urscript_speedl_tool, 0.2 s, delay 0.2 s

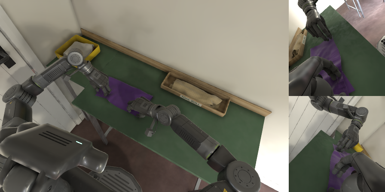R -20 752 367, -27 94 20, -77 -33 54, 29, tips 15 24 124, 24 69 125, 6 68 125, -10 40 66, -22 39 59. L -199 757 488, 0 100 0, -90 0 43, 36, tips 15 -22 124, 23 -72 125, 6 -73 125, -10 -40 66, -21 -39 60. Base. Camera 775, 3 85 52, 100 -4 0

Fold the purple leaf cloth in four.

speedl(in_tool([-0.003, 0.004, -0.014, 0.00, 0.00, 0.00]), a=5) # right
rq_move(169) # right
set_thumb([0.000, 0.000, 0.000]) # right
set_index([0.000, 0.000, 0.000]) # right
set_middle([0.000, 0.000, 0.000]) # right
set_ring([0.000, 0.000, 0.000]) # right
set_little([0.000, 0.000, 0.000]) # right
speedl(in_tool([-0.002, -0.001, -0.019, 0.00, 0.00, 0.00]), a=5) # left
rq_move(159) # left
set_thumb([0.000, 0.000, 0.000]) # left
set_index([0.000, 0.000, 0.000]) # left
set_middle([0.000, 0.000, 0.000]) # left
set_ring([0.000, 0.000, 0.000]) # left
set_little([0.000, 0.000, 0.000]) # left
set_base([0.000, 0.000, 0.00])
